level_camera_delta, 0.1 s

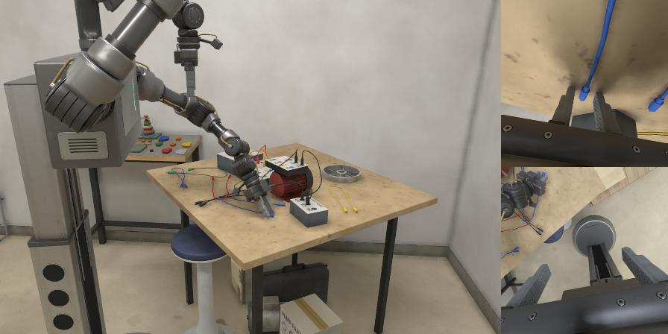R -180 185 1225, 0 100 0, 10 0 -99, 110. L 71 692 1414, 48 82 -32, 56 0 83, 29. Base. Camera 709, 0 34 94, 100 0 0

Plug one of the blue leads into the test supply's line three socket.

R500500501 L499500500500500500471 B500500500
